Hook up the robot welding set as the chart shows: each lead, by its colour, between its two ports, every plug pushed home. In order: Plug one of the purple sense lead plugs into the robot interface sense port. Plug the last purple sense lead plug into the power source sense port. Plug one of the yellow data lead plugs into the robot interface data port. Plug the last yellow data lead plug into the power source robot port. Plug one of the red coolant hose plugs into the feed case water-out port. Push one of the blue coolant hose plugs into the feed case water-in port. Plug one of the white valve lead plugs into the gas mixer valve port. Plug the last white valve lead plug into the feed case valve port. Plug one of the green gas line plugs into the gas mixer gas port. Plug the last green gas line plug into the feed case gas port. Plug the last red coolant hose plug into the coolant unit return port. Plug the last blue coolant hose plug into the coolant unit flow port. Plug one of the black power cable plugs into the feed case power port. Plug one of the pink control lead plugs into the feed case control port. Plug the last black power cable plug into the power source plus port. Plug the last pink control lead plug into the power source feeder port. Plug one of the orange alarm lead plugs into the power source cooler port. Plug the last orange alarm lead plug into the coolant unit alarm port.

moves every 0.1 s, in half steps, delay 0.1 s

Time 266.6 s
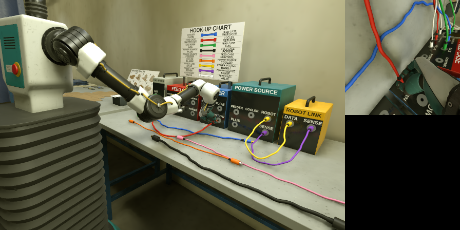C516 R560580508565570529433534566003t517534624i516559626m507545562r490543555l478542550e481545435

R514494520491504507500t501521493i504478491
R510492517496502504500t502524491i505475489
R507494511t501527488i504471486
R505496507t502524490i502473487
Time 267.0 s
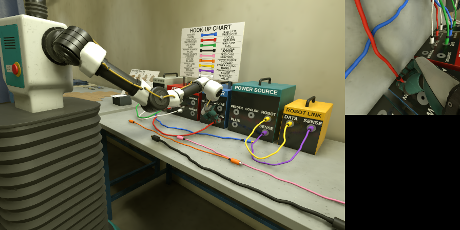C516 R563580512562575524433534566002t517535624i517559626m507545563r490543555l478542550e483538445

Rt503527488i506472486
Rt503530486i507468484
Rt503534483i507466481
hold
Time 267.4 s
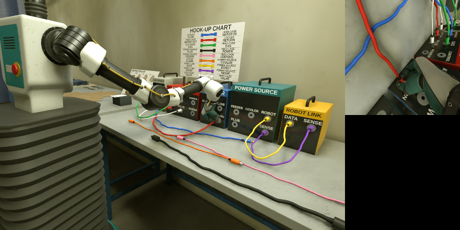C516 R564580512562575524433534566002t516534624i516558626m507545563r490543555l478542550e483536447

hold
R504492502t504534483i507465481
R509490507
R515488512
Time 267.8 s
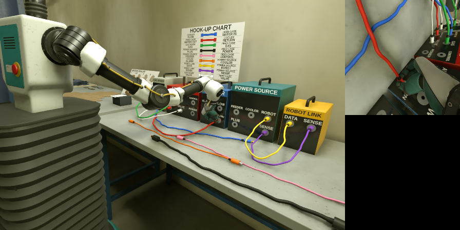C516 R564580512561575524433534566002t517535624i516559626m507545563r490543555l478542550e484536448

R520486515
R521488513
R521490513
R517494510
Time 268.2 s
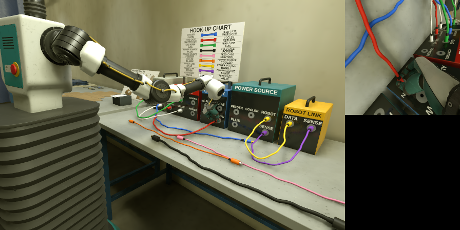C516 R565579514561576524432534565002t518535624i516559626m507545563r490543555l478542550e485532451

R515490510
hold
R515492510
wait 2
R509494505
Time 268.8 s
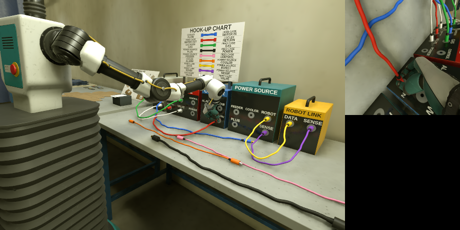C516 R566579514561576524432534565001t519536624i517559626m507545563r490543555l478542550e485530453

R504494502
R500496498
R495496495
R489496493
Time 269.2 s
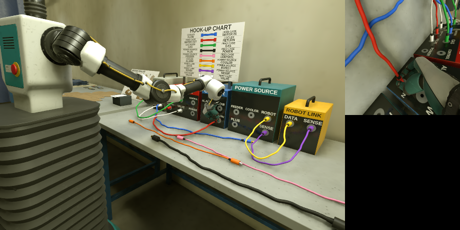C516 R565579514561575524432534565002t518536624i516559626m507545563r490543555l478542550e485532451

R485496490
Rt503530486i507467483
Rt504532485i507466482
Rt505533483i508464480
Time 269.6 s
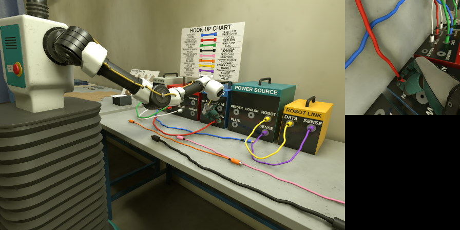C516 R565579513562574525433534566002t516535624i516559626m507545563r490543555l478542550e484536448

hold
Rt505534483
R496496498
R509494505
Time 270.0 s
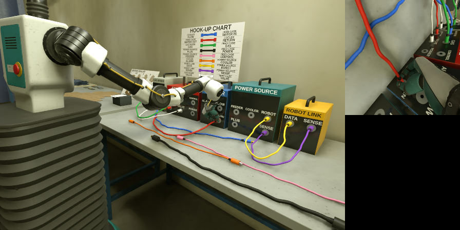C516 R565579513562574525433534566002t516535624i516559626m507545563r490543555l478542550e484536447

R517490512
R518488514t504531485i507467483
R517490512t503532485i507466482
R517492510t501533484i507464480
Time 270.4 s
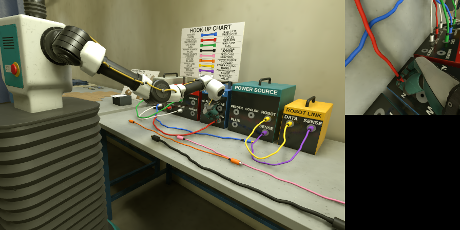C516 R565579514561576524432534565002t518536624i516559626m507545563r490543555l478542550e485531452

R511496505t500517493i503480492
R500498500t499500500i499500500
R492498497t499497500i499502500
R492498497t499496500i499503500
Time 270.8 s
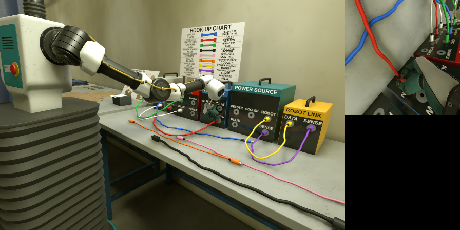C516 R566579514561575524432534565003t519535624i516561626m507545563r490543555l478542550e485531452

R492498497t499494500i500506499m500500502r500499502l500499501
R492494497t498494500i500505499m500501504r500496504l501498505
R491490495t498497501i500502500m500499504r500499505l500498503
R489486495t498499501m499498507r500499503l501498505
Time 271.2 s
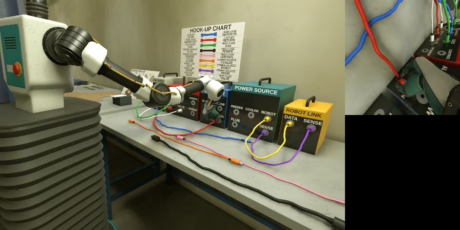C516 R565580514562575524433534566012t518529624i515566625m507545565r490542557l478541552e484534450

R483476492i500499500r500500506l500500503
R477462489500502500500t499501500m500501504l500500503
R468448480500508500500m500500502r500499504l500500502
R461436469500514500500m500500502r500500502l500500502
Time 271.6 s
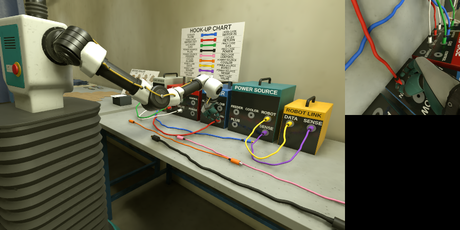C516 R563576512562574524433534566012t516528625i516566626m506543571r490540564l478540557e483538446

R455428458500518500500m500500502
R453424452500522500500m500500502l501500501
R452424450500524500500
R454428450500522500500
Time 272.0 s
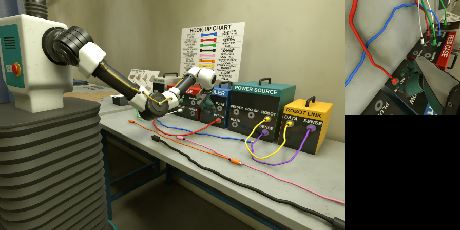C516 R555563505565574517441534573012t515528625i516566626m506544574r490540566l478540559e482543434

R461438457500518500500l500499501
R472454468500514502500
R482472482500510502500
hold
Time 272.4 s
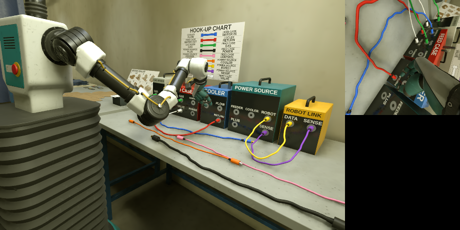C516 R548552497566574509451534580011t515528625i516566626m506543574r490540566l479539560e484544423

R496494498
hold
hold
R506496497502504500500
R519498494504508502500
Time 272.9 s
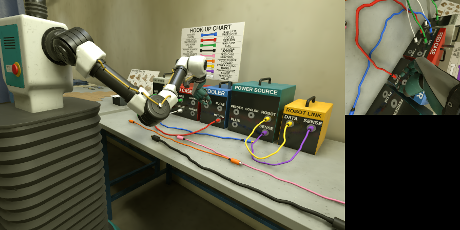C516 R547551496566574508452534581011t515528625i516566626m506543574r490540566l479539560e484543422

R540500489505518505500
R556504483509524505500
R569506478511532505500
R575508475511534507500
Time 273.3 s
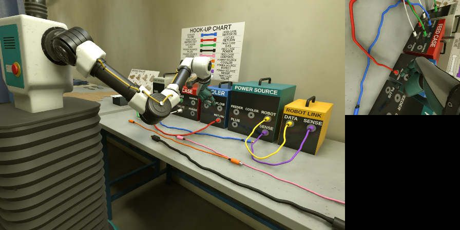C516 R554552494565576504460530587011t515528625i516566626m506543574r490540566l479539560e486541422

R576510471511536507500
R572510468513536508500
R571512464513536506500
R569514462513536506500
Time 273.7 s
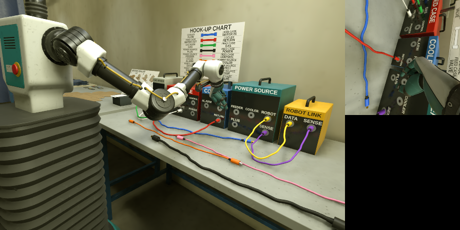C516 R569555488560580495480521596011t515528625i516566626m506543574r490540566l479539560e488537423

R567518460513536506500
R563518459513536506500
R559520457513536506500
R556524454513536506500
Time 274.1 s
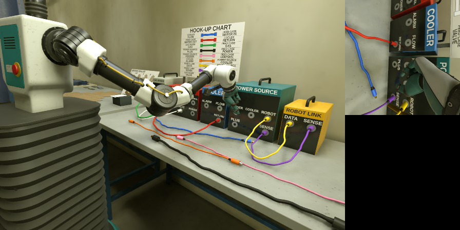C516 R582559480554583488503512599011t515528625i516566626m506543574r490540566l479539560e491534425

R552530452513536508500
R546536453513536508500
R535540458511532507500
R524544465511528507500
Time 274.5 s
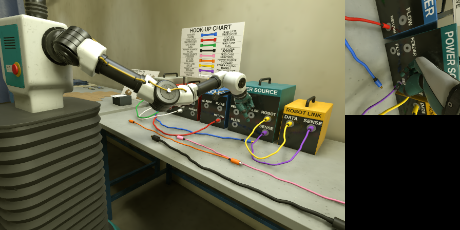C516 R593565471546588484526504596011t515528625i516566626m506543574r490540566l479539560e493530427

R511536473507522507500
R504524484504514504500
R497510494
R496502498500502500500
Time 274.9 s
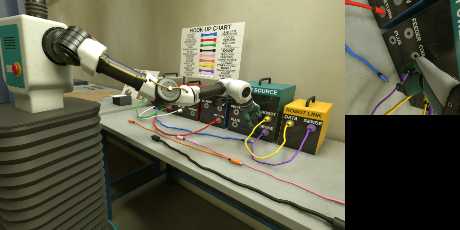C516 R597573466539591482541500591011t515528625i516566626m506543574r490540566l479539560e493528429

hold
hold
R494494499
hold
hold
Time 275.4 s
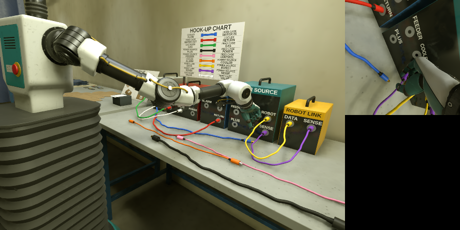C516 R597574466538591482542501591011t515528625i516566626m506543574r490540566l479539560e493528430

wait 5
R490500501499500494500
R486506502495500487500
R477518505491500477500
R473524509486500468500
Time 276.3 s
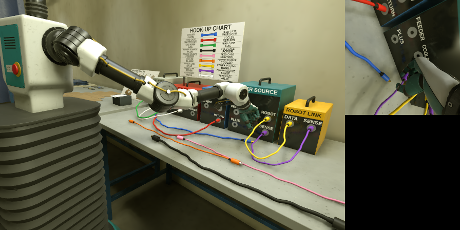C516 R596575466543588480542500591011t515528625i516566626m506543574r490540566l479539560e492531427

R469532510484498464500
R471532511484498464500
R475534509488498468500
R479534508489500475500
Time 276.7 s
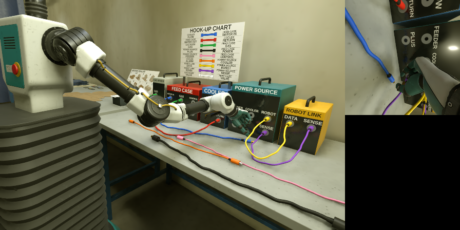C516 R592581467562574473541500591011t515528625i516566626m506543574r490540566l479539560e484544421

R487534505494500485500
R492532501497500494500
R498522500
R496516500
